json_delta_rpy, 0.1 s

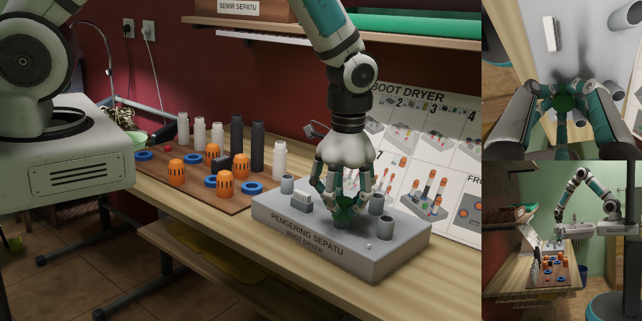R 547 -132 865, 2 0 -100, 64 -77 2, 33, tips 0 -21 146, 23 -7 146, 16 22 146, -15 21 146, -21 -6 145. Base. Camera -1 -692 1254, 47 80 -37, 87 -50 1

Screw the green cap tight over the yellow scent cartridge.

{"arm": {"rotation": {"roll": 0.2, "pitch": -0.2, "yaw": -11.0}, "grip": 0.12, "middle": {"middle_x": -1.2, "middle_y": -0.4, "middle_z": -1.3}, "ring": {"ring_x": 1.4, "ring_y": -0.7, "ring_z": -1.0}}}
